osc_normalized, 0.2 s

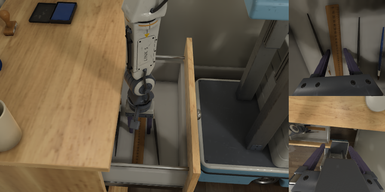R 615 28 1086, 0 0 -100, 0 -100 0, 80. L 617 354 626, 0 0 -100, 100 0 0, 45. Camera 576 834 1397, 4 -63 -78, -100 -7 1

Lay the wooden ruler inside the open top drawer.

[0.000, 0.000, 0.000, 0.000, 0.000, 0.000, -1.00, 0.000, -0.001, 0.010, 0.000, 0.000, 0.000, -0.12]
